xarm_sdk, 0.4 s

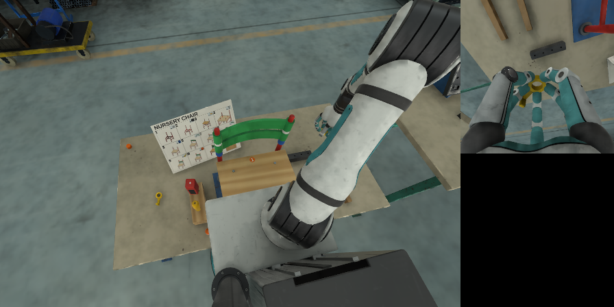R 413 -351 295, 0 -1 -100, 95 32 0, 25, tips 0 -21 146, 20 -6 146, 12 17 146, -13 17 146, -20 -7 147. Base. Head -12 62. Camera 5 171 1033, 46 -10 -88, -21 -98 0
arm.set_servo_cartesian([413.2, -351.4, 294.9, 179.9, 0.5, 108.5])
arm.set_gripper_position(137)
arm.move_thumb(0.0, -20.8, 146.1)
arm.move_index(19.5, -6.2, 146.0)
arm.move_middle(11.9, 16.5, 146.4)
arm.move_ring(-12.5, 16.8, 146.3)
arm.move_little(-19.8, -7.1, 146.5)
base.move(0.0, 0.0, 0.0)
head.move(-12.1, 62.0)

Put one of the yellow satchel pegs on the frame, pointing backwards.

arm.set_servo_cartesian([406.1, -297.1, 375.6, 179.9, 0.0, 126.3])
arm.set_gripper_position(59)
arm.move_thumb(0.0, -13.6, 142.3)
arm.move_index(8.8, -2.3, 140.2)
arm.move_middle(4.2, 5.7, 139.7)
arm.move_ring(-5.1, 7.2, 140.5)
arm.move_little(-7.8, -2.8, 140.4)
head.move(-11.9, 62.0)
